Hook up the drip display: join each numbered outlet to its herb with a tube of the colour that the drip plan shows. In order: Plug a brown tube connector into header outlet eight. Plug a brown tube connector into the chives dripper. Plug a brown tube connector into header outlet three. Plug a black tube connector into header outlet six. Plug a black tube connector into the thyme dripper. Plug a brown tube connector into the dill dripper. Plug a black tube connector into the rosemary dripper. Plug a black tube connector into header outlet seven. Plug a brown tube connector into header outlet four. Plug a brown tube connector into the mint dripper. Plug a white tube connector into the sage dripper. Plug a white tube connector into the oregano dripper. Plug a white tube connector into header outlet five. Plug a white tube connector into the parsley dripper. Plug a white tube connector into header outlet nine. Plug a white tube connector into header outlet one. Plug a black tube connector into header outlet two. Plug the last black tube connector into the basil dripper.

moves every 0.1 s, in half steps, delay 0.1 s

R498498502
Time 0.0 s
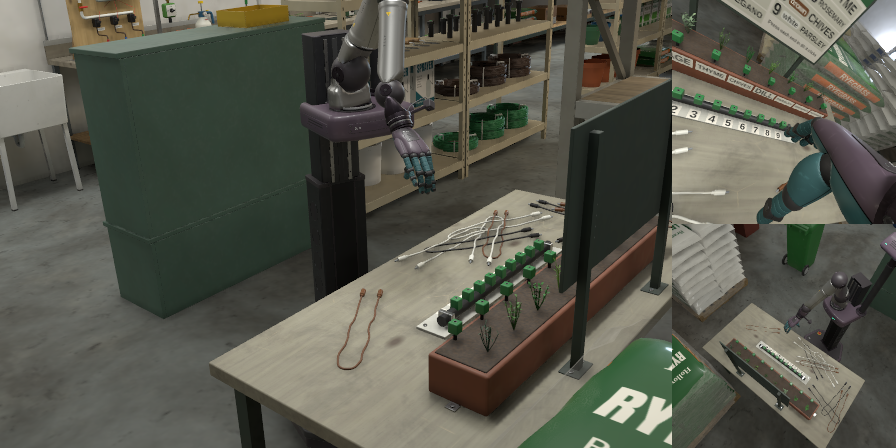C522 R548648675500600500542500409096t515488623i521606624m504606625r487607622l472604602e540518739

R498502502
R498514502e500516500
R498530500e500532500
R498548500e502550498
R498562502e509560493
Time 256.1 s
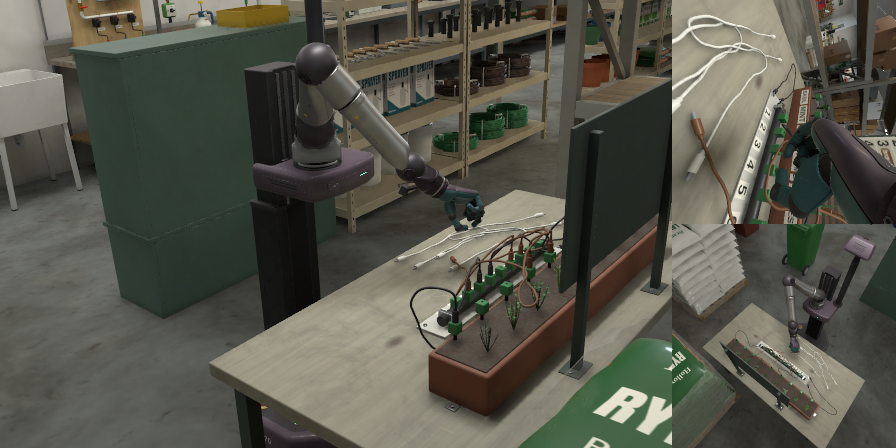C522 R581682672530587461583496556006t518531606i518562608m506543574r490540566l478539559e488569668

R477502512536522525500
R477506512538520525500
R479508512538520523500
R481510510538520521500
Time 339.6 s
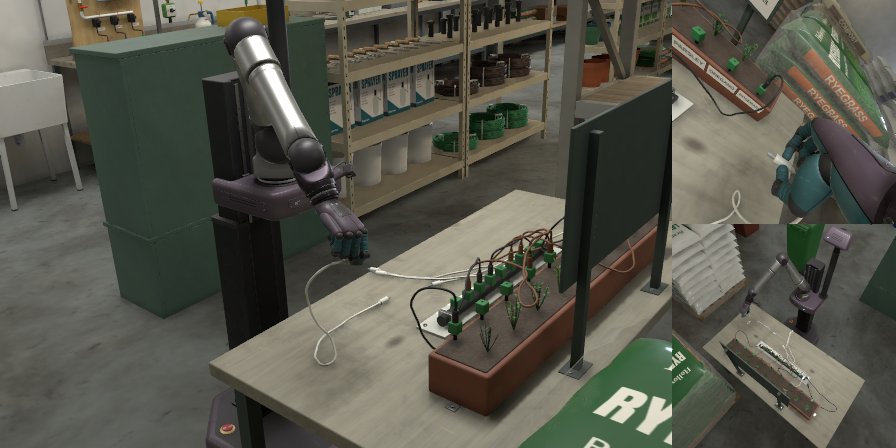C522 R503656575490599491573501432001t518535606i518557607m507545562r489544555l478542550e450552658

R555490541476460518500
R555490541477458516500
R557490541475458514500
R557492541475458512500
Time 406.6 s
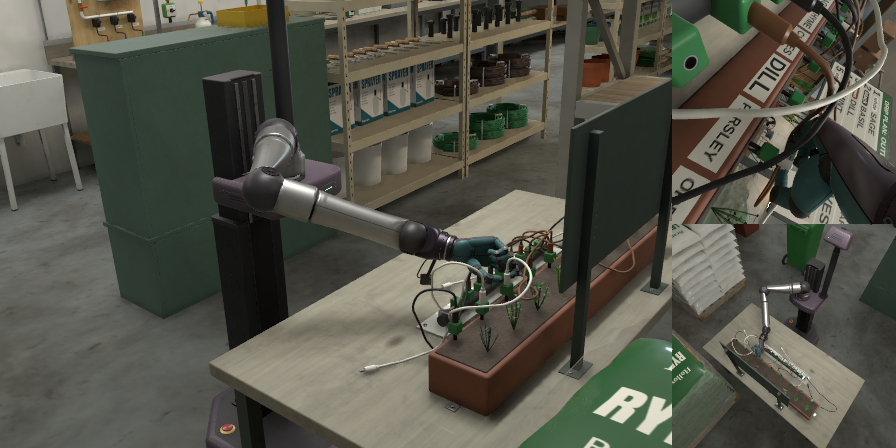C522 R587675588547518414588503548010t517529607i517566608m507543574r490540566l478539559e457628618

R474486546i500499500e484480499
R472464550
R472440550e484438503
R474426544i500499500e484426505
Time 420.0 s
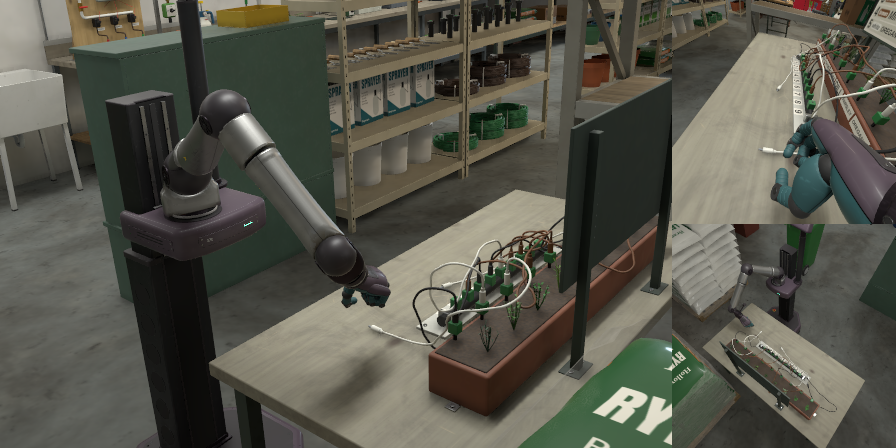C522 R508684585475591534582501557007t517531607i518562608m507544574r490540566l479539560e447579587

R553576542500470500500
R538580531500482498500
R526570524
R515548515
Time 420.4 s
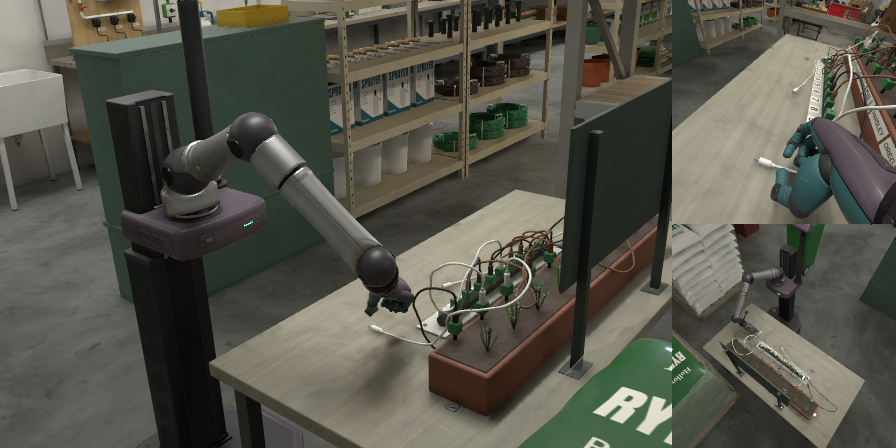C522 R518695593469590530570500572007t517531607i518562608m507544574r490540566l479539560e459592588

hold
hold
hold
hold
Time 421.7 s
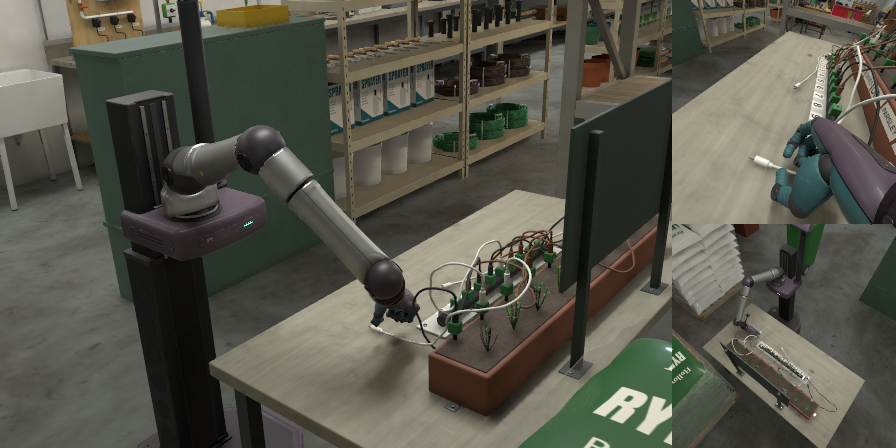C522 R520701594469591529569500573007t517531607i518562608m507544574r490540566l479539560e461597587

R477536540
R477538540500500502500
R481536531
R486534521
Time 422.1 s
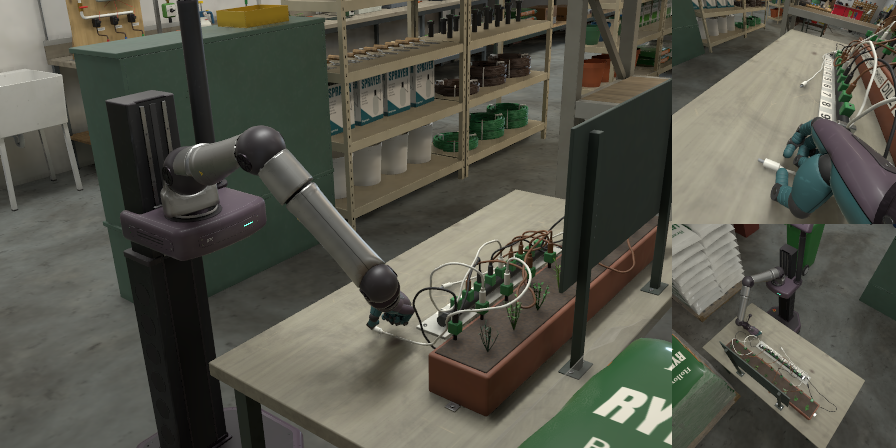C522 R517706599469590529569500572007t517531607i518562608m507544574r490540566l479539560e461597587

R491530511
R496526506
R498522504
R498518502
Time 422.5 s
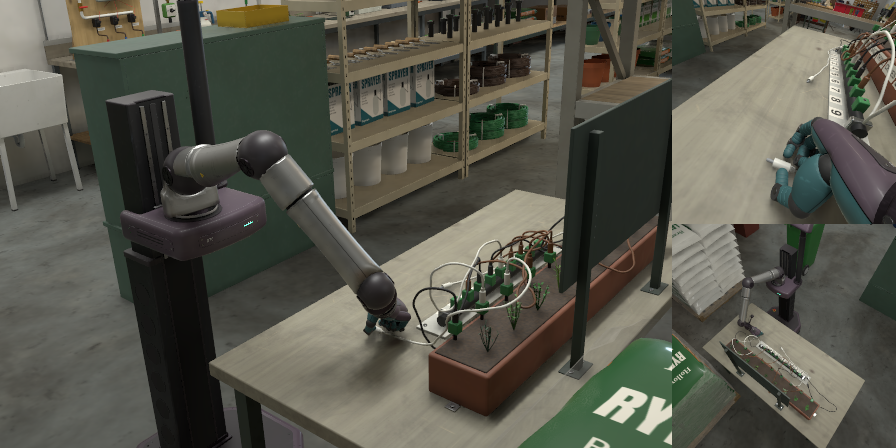C522 R516711602468590529569500573007t517531607i518562608m507544574r490540566l479539560e462600587

R498510500
hold
hold
R498500500
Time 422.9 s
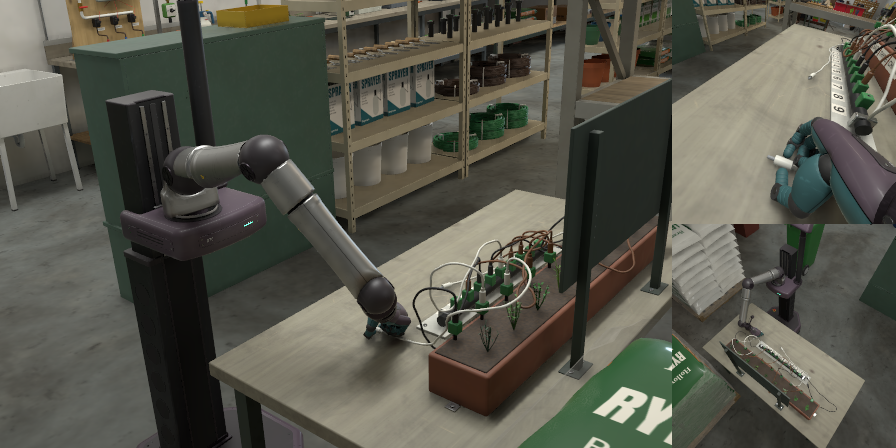C522 R516713602469590529569500573007t517532607i518562608m507544574r490540566l479539560e462601586

hold
hold
R498502500
hold
hold
Rt500499500
hold
hold
R498500500
R498498500t499500500
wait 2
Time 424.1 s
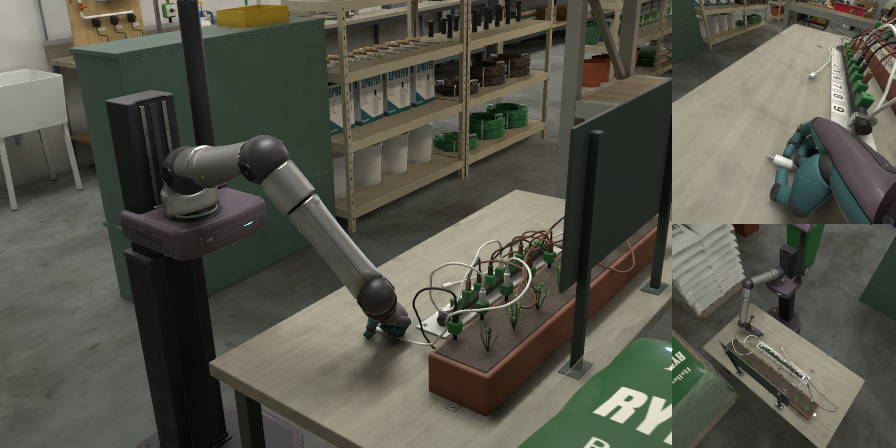C522 R516714602469590529569500573007t518531606i518562608m507544574r490540566l479539560e462602586

hold
R498496502t500500501
Ri499501501
Ri499500500
hold
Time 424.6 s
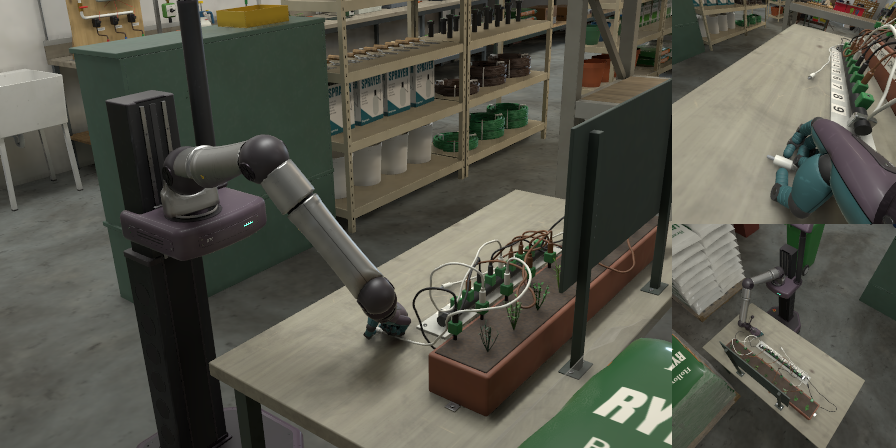C522 R516713602469590529569500573007t517531607i518563608m507544574r490540566l479539560e462601586

Ri500500499
R498498500
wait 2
Rt500505499i500496500
hold
Ri500496501
Rt500499500i500500501
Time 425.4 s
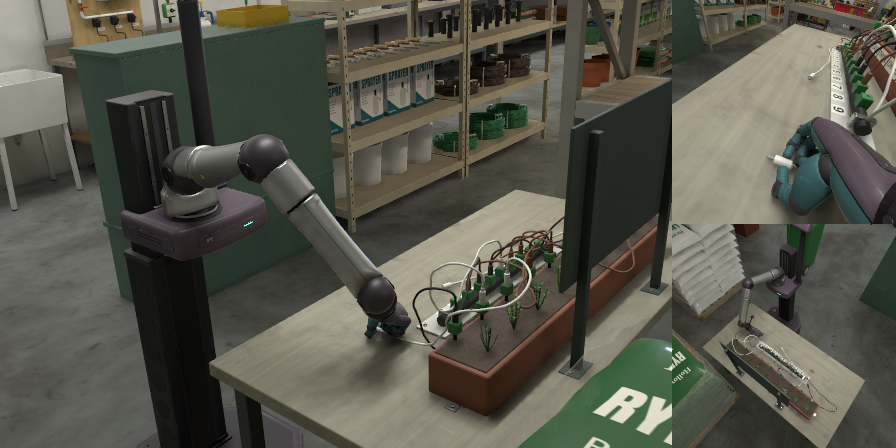C522 R516713602469590529569500573002t517535606i518560608m507544574r490540566l479539560e462601586

Rt501504497i501494497m500499499r500500499l500500499
Rt502511493i503488492m500500497r500500497l500500497
Rt502516490i503484489
Ri503485491m500500497r500500497l501500497
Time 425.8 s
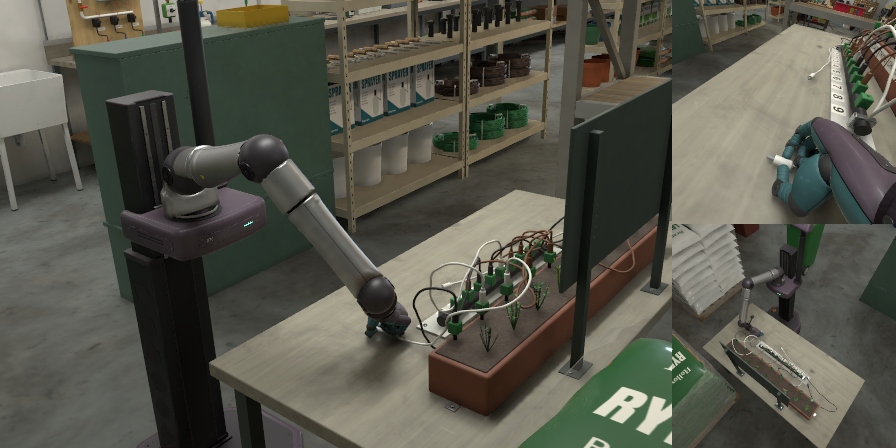C522 R516713602469590529569500573000t518536605i520558607m507544572r490540564l479539557e462601586

Rt502516491i502484490m500500497r500500497l501501498
Rt501512494i501487493m500500497l501501498
Rt501507497i502491496m500500497r500500497l500500498
Rt500506497i501493496m500500497l500500498
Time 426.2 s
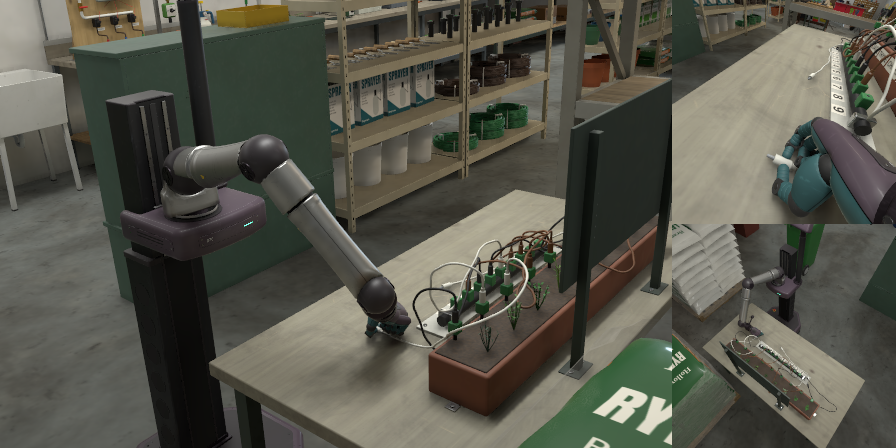C522 R516713602469590529569500573000t518536605i520558608m507544568r490540561l479540555e462601586

Rm500500497r500500497l500500498
Rm500500497r500501497l500501498
hold
R498496500m500501498l500501498
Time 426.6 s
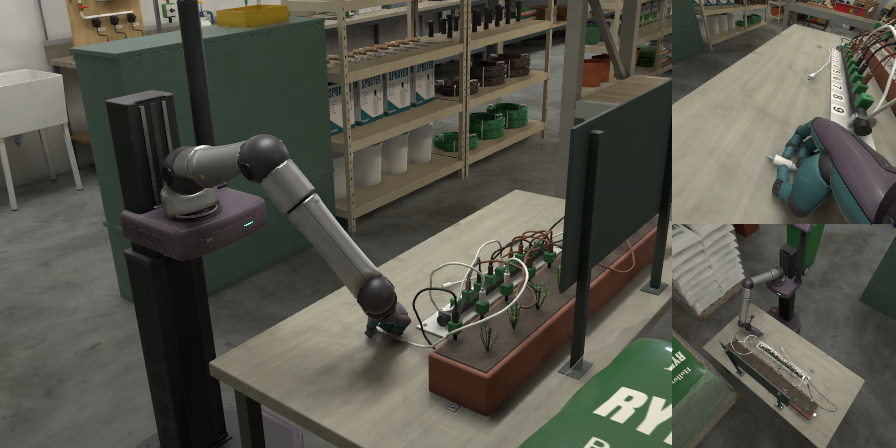C522 R516713602469590529569500573000t518536606i519558607m507544565r490541558l479541552e462601586

R498484500m500501498r499501499
R498466500
R500442502498500498500e493452515
R502422504494500498500i501493496r500502499l500501500
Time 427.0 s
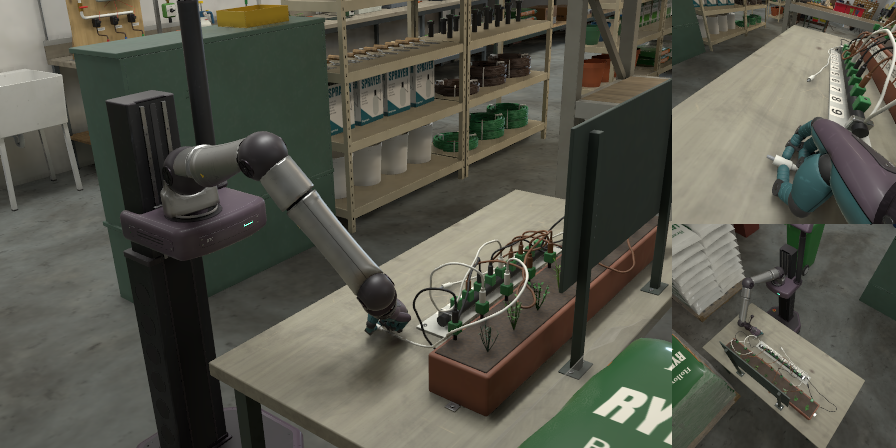C522 R516710602469590529569500573001t518536606i519558607m507545563r490541556l478541551e462600587

R505408508483498493500
R511404511469496489500t501507497i501492496
R513408515459492485500t501509495i502490494
R515416515455490482500t501510495i502489494
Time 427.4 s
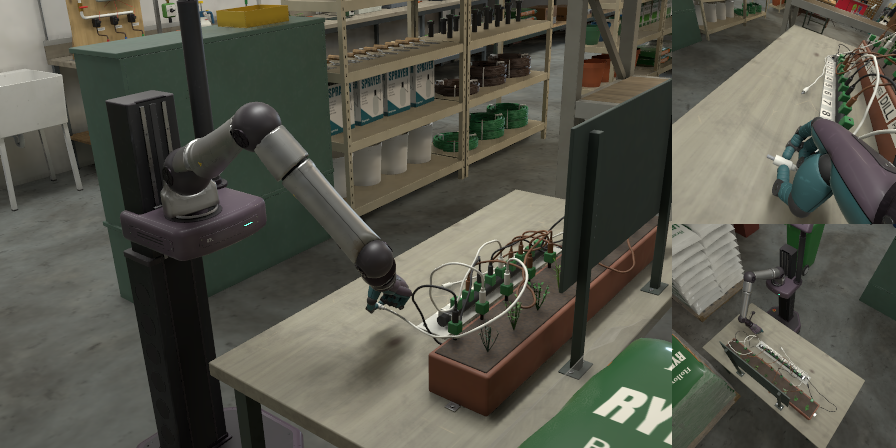C522 R517696602472594519568506573001t518536606i518558607m507545563r490543556l478542551e459586592

R517424517455488480500t502512494i503488493
R519428518456488478500t501511494
R524432522458488476500t501508496i500491495
R532436529458486474500t501507496i494494496
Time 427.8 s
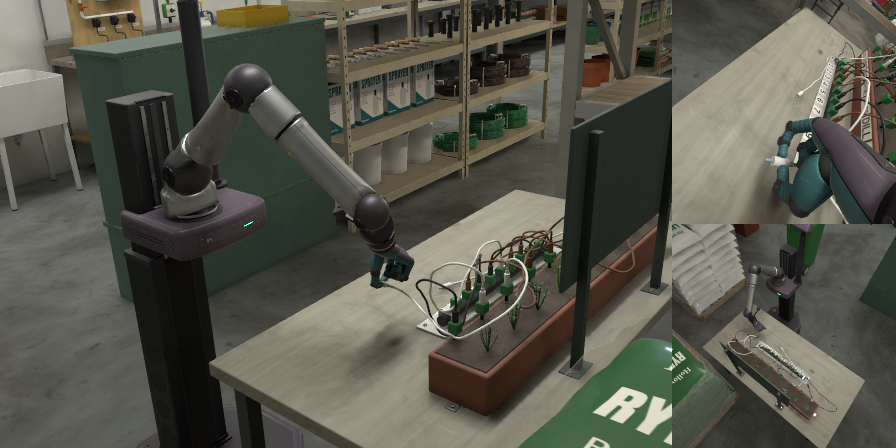C522 R521684604482598493565517574000t517536606i526556607m507545563r490543556l478542551e456569603

R539442533460484473500t503507496
R545450538460484471500
R551460542465482467500
R553466544467482465500t501507497
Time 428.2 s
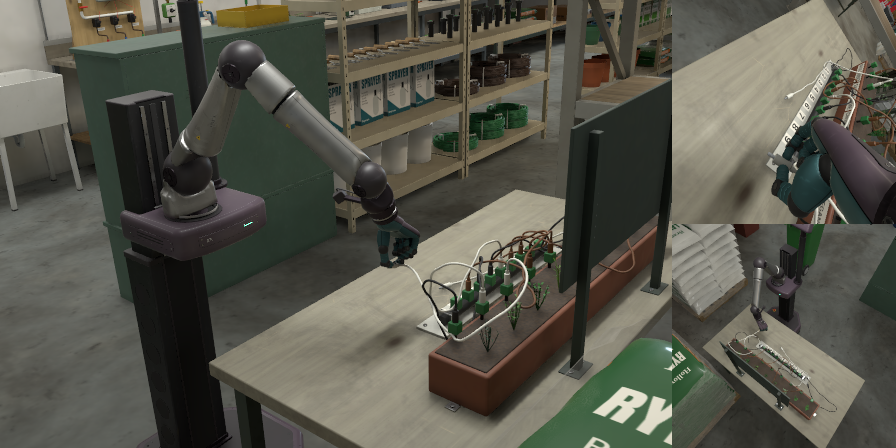C522 R530675609501595467561525575001t519535606i518557607m507545563r490543556l478542551e452558617

R556474547471482463500
R556478545473482460500
R561480539475482458500
R562484531478484456500t500508496
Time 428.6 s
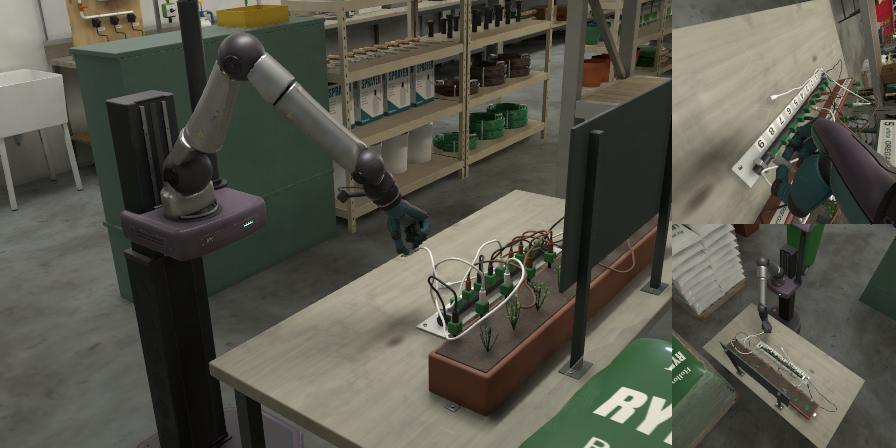C522 R539671615521587455559525577001t519535606i518557607m507545563r490543556l478542551e452556620

R563490515482484454500t500507497
R564496501484484454500t500509496i502492495
R561500485486486453500t500508496
R558502475488488451500t501510495i502491494
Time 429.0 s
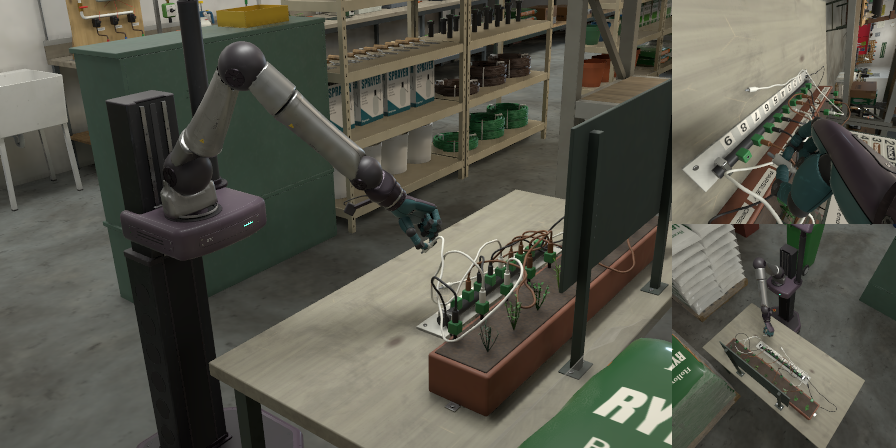C522 R551669617545573449557519580001t519535606i519557607m507545563r490543556l478542551e452559614

R553510468490490449500t501512494i502489493
R549522468492490449500t501513493i502487492e488642357
R541542471492492451500t501515492i502486491e489668365
R530560474494494453500t502516490i501484489e490682383
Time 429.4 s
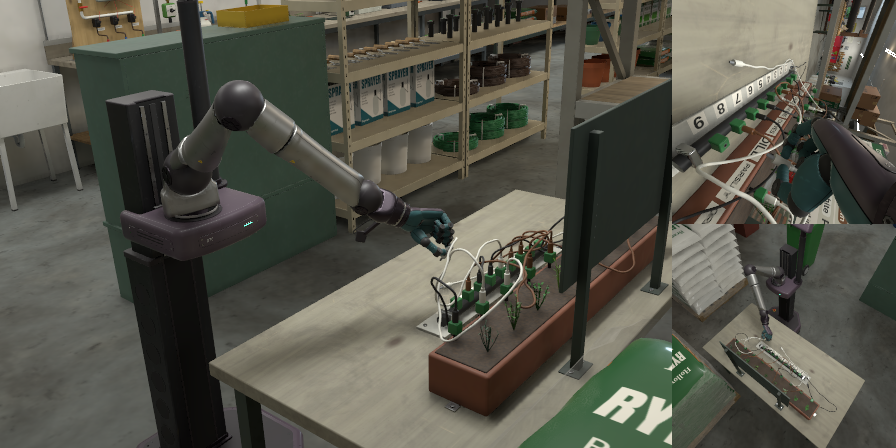C522 R562672612568553449556507582000t518536606i519557607m507545563r490543556l478542551e451582588

R517570483495496465500e493660417
R507568493498498478500e496628448
R502560498t501514492i503486491e502590472
R500552502t500510495i502490493e507564487
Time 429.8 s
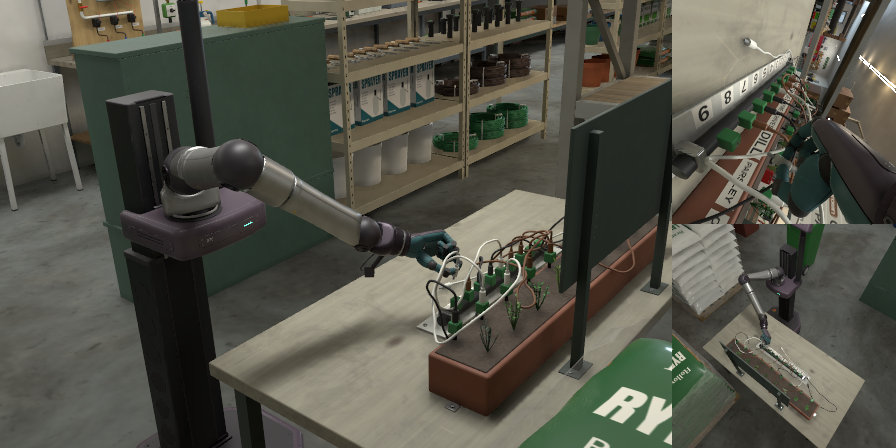C522 R564682610576541449556501583000t519536606i518557607m507545563r490543556l478542551e450601578

R498542500t500506498i501493496l500500499
R498534500t500508496i502492496
hold
R498510500l500500501
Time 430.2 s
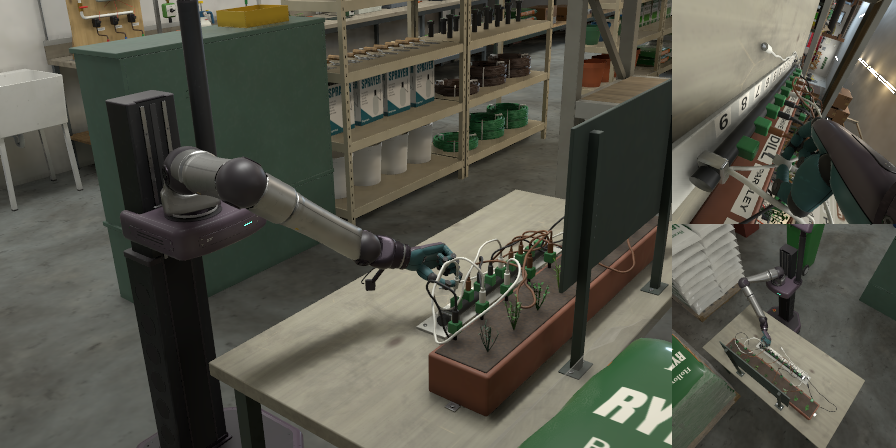C522 R565689610576540449556500583000t518536606i519558608m507545563r490543556l478542550e451610576

hold
hold
hold
hold
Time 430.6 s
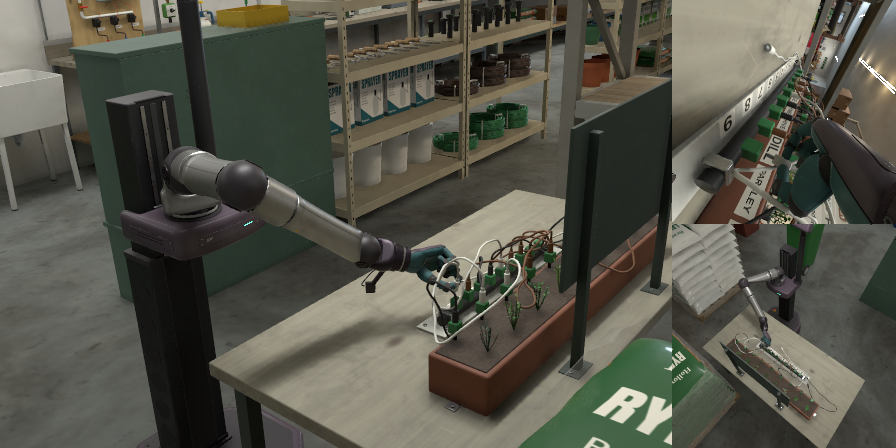C522 R565690610576540449556500583000t518536606i520558608m507545563r490543556l477542551e451611576

hold
hold
hold
hold
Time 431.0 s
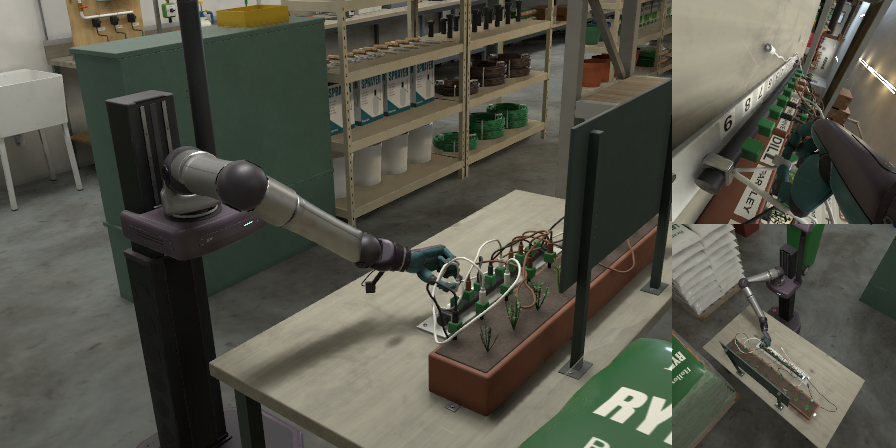C522 R565690610576540449555500583000t518536606i520558608m507545563r490543556l477542551e451611576

hold
hold
hold
hold
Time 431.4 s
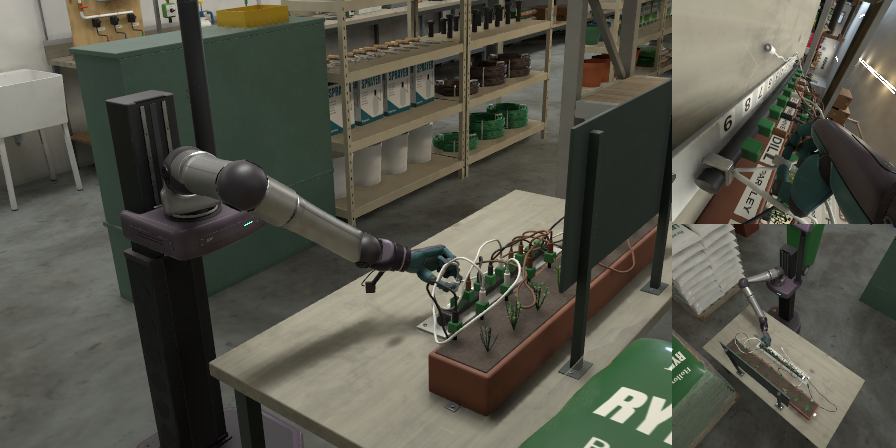C522 R565690610576540449555500583000t518536606i520558608m507545563r490543556l477542551e451611576

hold
hold
hold
hold
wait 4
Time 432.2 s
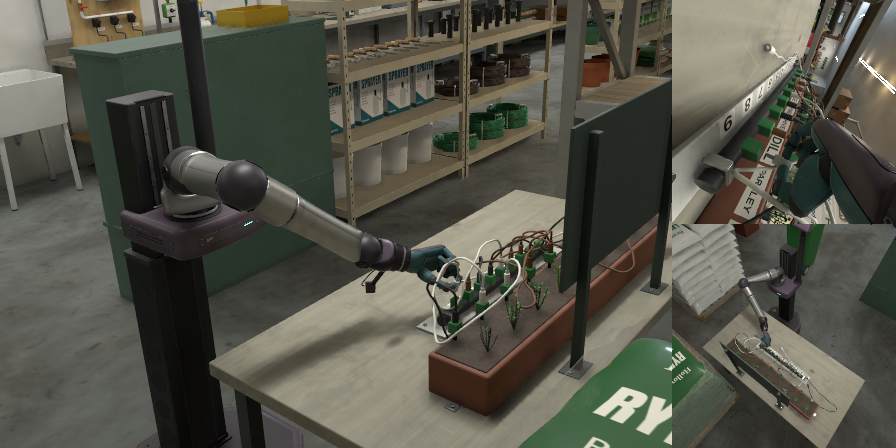C522 R565690610576540449555500583000t518536606i520558608m507545563r490543556l477542551e451611576

hold
hold
hold
hold
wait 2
